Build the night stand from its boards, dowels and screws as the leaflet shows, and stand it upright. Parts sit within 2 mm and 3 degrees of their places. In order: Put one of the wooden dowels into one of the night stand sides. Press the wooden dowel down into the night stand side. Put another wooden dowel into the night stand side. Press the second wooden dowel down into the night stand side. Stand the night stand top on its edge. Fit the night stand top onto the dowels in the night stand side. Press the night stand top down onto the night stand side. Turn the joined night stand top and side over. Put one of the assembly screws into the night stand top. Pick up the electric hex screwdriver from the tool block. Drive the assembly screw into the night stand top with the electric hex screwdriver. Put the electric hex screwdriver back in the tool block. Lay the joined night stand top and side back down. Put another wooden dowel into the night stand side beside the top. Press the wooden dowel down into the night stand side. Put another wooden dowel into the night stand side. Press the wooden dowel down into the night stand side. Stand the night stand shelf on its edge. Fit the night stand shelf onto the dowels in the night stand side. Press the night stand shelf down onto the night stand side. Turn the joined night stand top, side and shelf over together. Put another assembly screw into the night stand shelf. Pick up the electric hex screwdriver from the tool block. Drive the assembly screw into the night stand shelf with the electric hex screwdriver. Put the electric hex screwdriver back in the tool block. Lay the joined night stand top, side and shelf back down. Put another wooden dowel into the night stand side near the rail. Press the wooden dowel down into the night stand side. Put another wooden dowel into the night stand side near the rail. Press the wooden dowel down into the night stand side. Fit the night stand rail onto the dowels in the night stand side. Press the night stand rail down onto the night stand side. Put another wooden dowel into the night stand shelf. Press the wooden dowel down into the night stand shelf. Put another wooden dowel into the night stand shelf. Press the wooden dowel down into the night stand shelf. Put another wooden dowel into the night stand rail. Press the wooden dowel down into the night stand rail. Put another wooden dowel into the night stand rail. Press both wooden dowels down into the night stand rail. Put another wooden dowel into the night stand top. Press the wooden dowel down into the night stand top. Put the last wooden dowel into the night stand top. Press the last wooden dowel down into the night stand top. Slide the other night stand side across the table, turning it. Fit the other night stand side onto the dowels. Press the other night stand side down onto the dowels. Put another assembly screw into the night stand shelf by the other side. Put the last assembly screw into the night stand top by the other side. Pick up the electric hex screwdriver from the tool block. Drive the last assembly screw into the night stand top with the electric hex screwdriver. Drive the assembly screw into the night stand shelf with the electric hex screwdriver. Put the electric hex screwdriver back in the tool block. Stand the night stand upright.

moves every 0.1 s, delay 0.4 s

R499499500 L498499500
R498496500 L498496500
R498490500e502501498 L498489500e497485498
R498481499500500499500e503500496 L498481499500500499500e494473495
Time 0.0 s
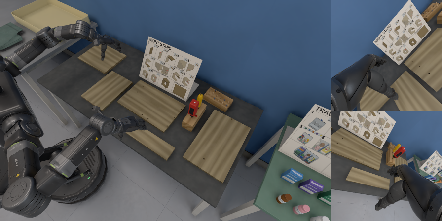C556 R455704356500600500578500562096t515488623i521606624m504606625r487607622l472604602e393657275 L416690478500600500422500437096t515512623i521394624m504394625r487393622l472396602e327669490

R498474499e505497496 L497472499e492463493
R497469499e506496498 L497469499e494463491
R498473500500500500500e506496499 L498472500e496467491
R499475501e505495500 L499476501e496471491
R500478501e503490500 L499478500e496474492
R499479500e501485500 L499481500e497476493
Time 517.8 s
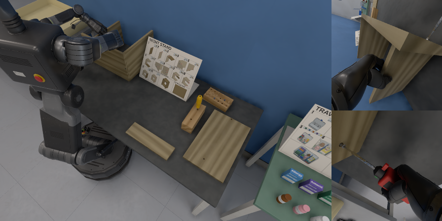C556 R328742516424529558525596485000t517533620i521548619m505542618r488548619l472569609e423667480 L378719570530586542427492568009t516465624i521440625m503442625r487445622l472444609e302669509

hold
R501498499t502538480l500497500
hold
hold
hold
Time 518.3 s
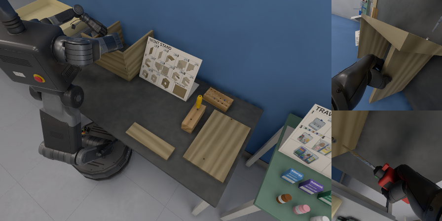C556 R326742513424528559524596485000t517533620i521548619m505542618r488548619l472569609e422670479 L378719570530586542427492568009t516465624i521440625m503442625r487445622l472444609e302668509

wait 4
R503499501501498500500
R505500503502496500500t501538480r500499500l501497500
R507500505
R505499504501498500500
R503499503r500502501
hold
hold
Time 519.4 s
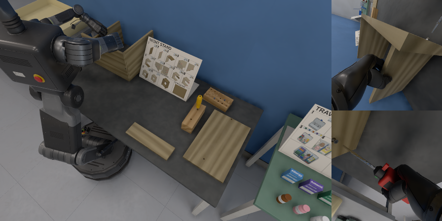C556 R327742514423527558524596487000t517533620i520548619m505542618r488548619l471569609e423670479 L378719570530586542427492568009t516465624i521440625m503442625r487445622l472444609e302668509

Rr500498499
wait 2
R501498500t501537481r500501500
R502498501 Lt505451467
R503498502
R503499502r501497499
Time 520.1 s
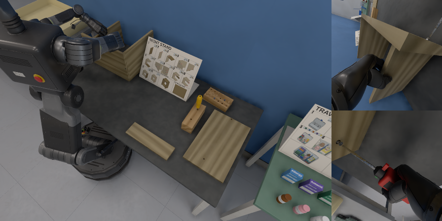C556 R328742515422526557524596488000t516533620i520548619m505542618r488548619l471568609e424669479 L378719570530586542427492568009t516465624i521440625m503442625r487445622l472444609e302668509

R502499502
R502499502
R503498503r499500500
R504498503
R504498504r499502501l502497500
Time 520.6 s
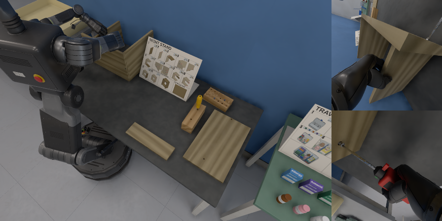C556 R328742516422526557524596488000t516533620i520548619m505542618r489548619l471568609e424669479 L378719570530586542427492568009t516465624i521440625m503442625r487445622l472444609e302668509

R504499504
R505499505
hold
R505498504
R505498505
hold
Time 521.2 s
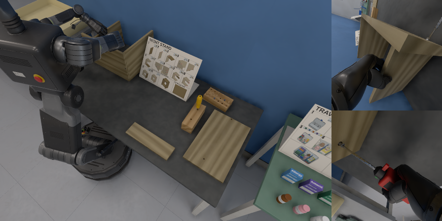C556 R328742517422526557523596488000t515533620i520548619m505542618r488548619l471569609e424668479 L379719571530586542427492568009t516465624i521440625m503442625r487445622l472444609e303668509

R506499505t502538481i499490496r501499499l501497500
hold
R506499505
Ri496493497r500498499
hold
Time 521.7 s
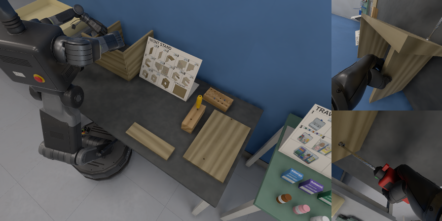C556 R329742517422526557524596488000t515533620i520547619m505542618r488549619l471569609e424668479 L379719571530586542427492567009t515465624i521440625m503442625r487444622l472444609e303668509

R506498505
R506499505i498489494r500499500
R506499506
hold
Ri499491496r500502501
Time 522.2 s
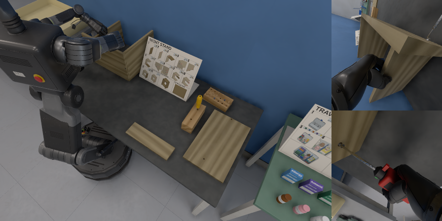C556 R329742517423526558523596488000t514532620i522548620m505542618r489547618l471569609e424668479 L379719571530586542427492567009t515465624i521440625m503442625r487444622l472444609e303668509

R506499506
R507499506
R507499506i501490495r500498499l503497500
hold
R507499507
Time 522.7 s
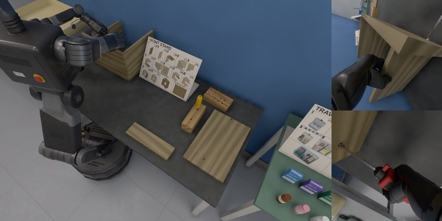C556 R329742518423526558523596488000t514532620i520547619m505542618r488547618l470569609e424668479 L379719571530586542427492567009t515465624i521440625m503442625r487444622l472444609e303668509

Rt504538481i499492496r500500501
Rt507539480i498491496r500502501
R507498507i497492497r500503501
Rr500503501
Ri499489494r500499500
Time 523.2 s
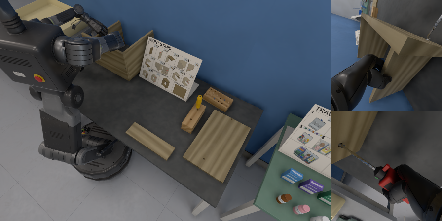C556 R329742518423526558523596488000t514533620i522546618m505542618r488547618l471570609e424668479 L379719571530586542426492567009t515465624i521440625m503442625r487444622l472444609e303668509

Rt506538481r500497499
R508499506
Rt506538480i500490495r500501501
hold
Rr500503501
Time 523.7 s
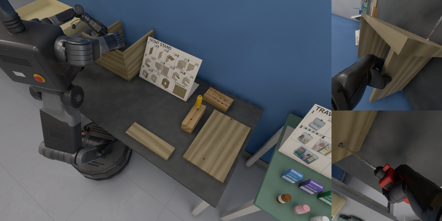C556 R329742518422526558523597488000t515533620i519548619m505542618r488550620l471569609e424668479 L379719571530586542426492567009t515465624i521440625m503442626r487444622l472444609e303668509

hold
hold
Ri499491496r500497499
hold
hold
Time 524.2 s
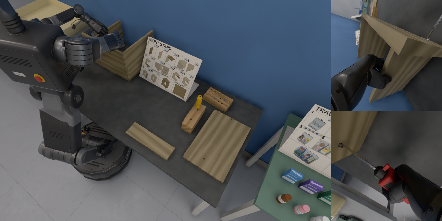C556 R329742518422526558523597488000t516534619i521546618m505542618r488550620l471569609e424668479 L379719571530586542426492567009t515465624i521440625m503442626r487444622l472444609e303668509

Ri501490495r500502501l502497500
hold
hold
hold
hold
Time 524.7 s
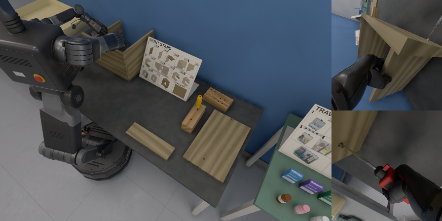C556 R329742518422526557523597488000t515534619i519547619m505542618r488548619l471569609e424668479 L379719571530586542426492567009t515465624i521440625m503442626r487444622l472444609e303668509

hold
hold
hold
hold
hold
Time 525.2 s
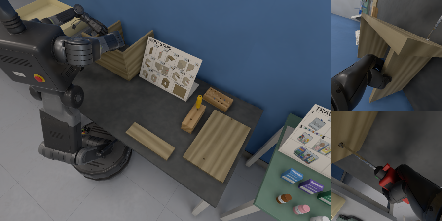C556 R329742518422526557523596488000t515534619i519547618m505542618r488550621l470569609e424668479 L379719571530586542426492567009t515465624i521440625m503442626r487444622l472444609e303668509

hold
hold
hold
R507499505
R506499503
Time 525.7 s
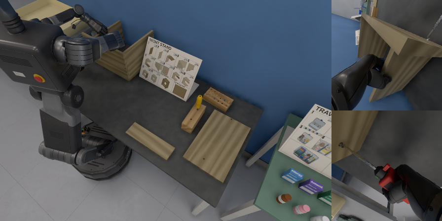C556 R329742518422526557523596488000t515534619i519547618m505542618r488550621l470568609e424668479 L379719571530586542426492567009t515465624i521440625m503442626r487444622l472444609e303668509

R504499501
R503499499
R501499497
R500499496
R498498495
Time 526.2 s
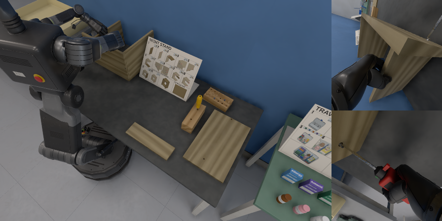C556 R329742518422526558523596488000t516534619i519547618m505542618r488550621l470568609e424668479 L379719571530586542426492567009t515465624i521440625m503442626r487444622l472444609e303668509

R498498494
R497498494
R498499495
Rt504537481r500499499l501497500
hold
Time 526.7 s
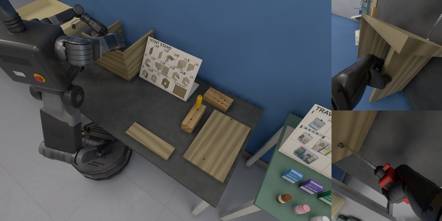C556 R329742517422526557524596488000t517534619i519547618m505542618r488550621l471568609e424668479 L379719571530586542426492567009t515465624i521440625m503442625r487444622l472444609e303668509

R500498498
Rr500498499l502497500
hold
hold
Rt503537481r500501501l502497499
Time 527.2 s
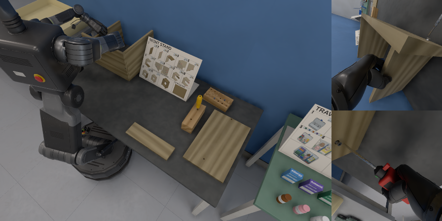C556 R328742515422526557524596488000t517534619i519547618m505542618r488549620l470567609e424669479 L379719571530586542426492567009t515465624i521440625m503442625r487444622l472444609e303668509

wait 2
Rr500502501l501499500
hold
R500498499 L499499497501500500500t505451468i498529485m502517491
R499498500 L499499496502500499500
R499498500500499500500 L499499496503500498500
R499498500 L499499496503500498500
R499499500 L499499497504501498500
R499499500500499499500 L499499497504501498500
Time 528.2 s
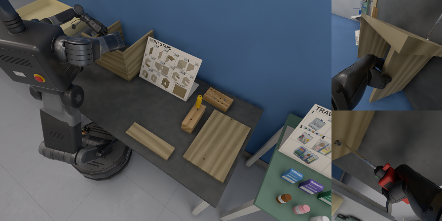C556 R328742515422526557524596488000t517534619i519547618m505542618r488551621l471565609e424669479 L379719571530585543426492567009t515465624i521440625m508442626r487444622l472444609e302668509

R498498499 L499499497503500498500
R499498499 L499499497502500499500
hold
hold
R501498498500500500500
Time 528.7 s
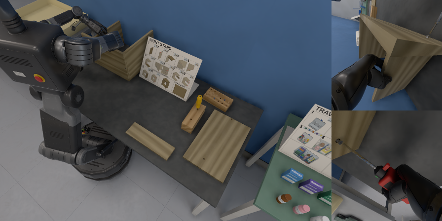C556 R327742516421526556524596488000t517534619i519547618m505542618r488551621l471565609e423668479 L379719571533582547426492567009t516466624i522441625m509442626r487445622l472444609e299671507

Lt505450467m496518490
hold
hold
Lm504514493r501508497
Rt502537481r500499499l502499500
hold
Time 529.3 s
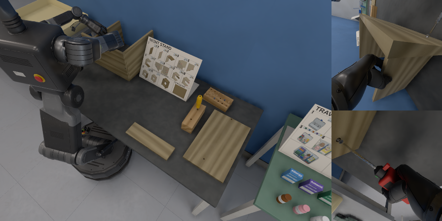C556 R327742516421526556524596489000t517534619i519547618m505542618r488551621l471565609e423668480 L378719571534581548426491567009t515465624i521440625m507442626r487445622l472444609e298672507

Lm502516492
Rr500498499
hold
hold
R501498499
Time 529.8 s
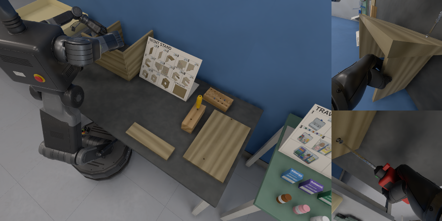C556 R327742516421526556524596489000t516534619i519547618m505542618r488550620l471566609e423668480 L378719571534581548426491567009t515465624i521440625m502443625r487445622l472444609e298672507

R501498500t502537481i500490495r500501501l501499500
R502498501
R502498501
R503499501i498492497r500501500
hold
R502499500
R501498500i500488494r500498499
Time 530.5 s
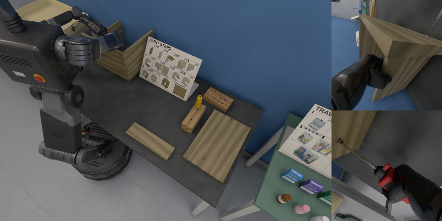C556 R327742517421526556524596489000t516534619i522546618m505542618r488549620l471567609e423668480 L378719571534581548426491567009t515465624i521440625m502443625r487445622l472444609e298672507

R502498501
hold
R502498501r500501501
hold
hold
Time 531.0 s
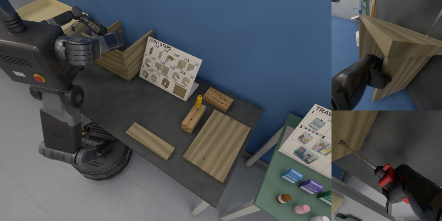C556 R328742517421526556524596489000t516534619i519548619m505542618r488549620l471567609e424668480 L378719571534581548426491567009t515465624i521440625m502443625r487445622l472444609e298672507

Rr500502501 Lt504451468r502509496
R503498502
L500499497
R504498503
R504498504r500499499l501498500
L499499496
R504498503
R504498503r500498499
hold
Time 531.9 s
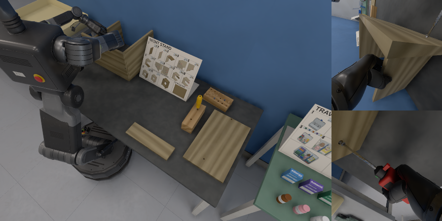C556 R328742517421526556523597488000t516534619i520547619m505542618r488551621l471567609e424668480 L378719571534581548426491567009t515465624i521440625m502443625r488445622l472444609e298672507

R506499503t503533483i500487493l502497500
Rr500501500 L499499496
R506498504t503533482r500501501
hold
Rr500499500
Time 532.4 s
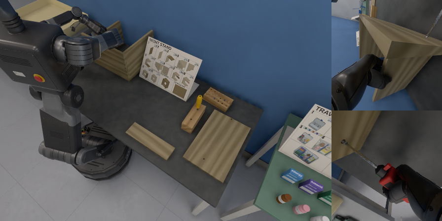C556 R328742518421528554526596488000t516537619i520547619m505543619r488549619l470567609e423665481 L378719571534581548426491567009t515465624i521440625m502443625r488445622l472444609e298672507

R507499504i500487492r500501500
hold
hold
R507498505i500487493r500498499l503498500
hold
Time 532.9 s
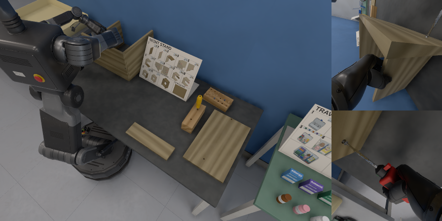C556 R328742518421529554526596488000t516537619i520547619m505543619r488549620l470566609e422665481 L378719571534581548426491567009t515465624i521440625m502443625r488445622l472444609e298672507

hold
R507499505r500501500
hold
L499499495
Rr500498500
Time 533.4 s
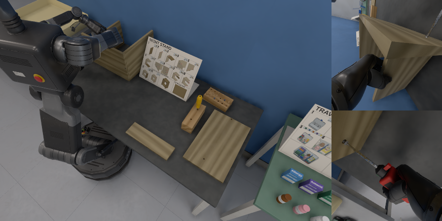C556 R328742518421529554527596488000t516537619i520547619m505543619r488549619l470565609e422665482 L378719571534581548426491567009t515465624i521440625m502443625r488445622l472444609e298672507

hold
hold
Rr500504502
Rr499506502
hold
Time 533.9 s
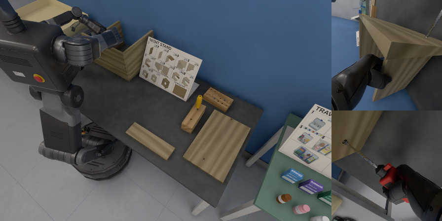C556 R328742518421529554527596488000t515538619i520547619m505543619r488549619l471565609e422665482 L378719571534581548426491567009t515465624i521440625m502443625r488445622l472444609e298672507

Ri500486492r500499499
Rr501495498
hold
hold
Rr500501501
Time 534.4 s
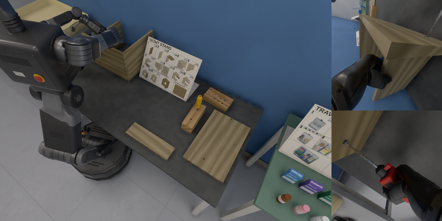C556 R328742519421529554527596488000t515538619i520547619m505543619r487553621l471565609e422664482 L378719571534581548426491567009t515465624i521440625m502443625r488445622l472444609e298672507

hold
Rr500503501
hold
hold
Rr500498499 Lt504451468m503517491r501508496
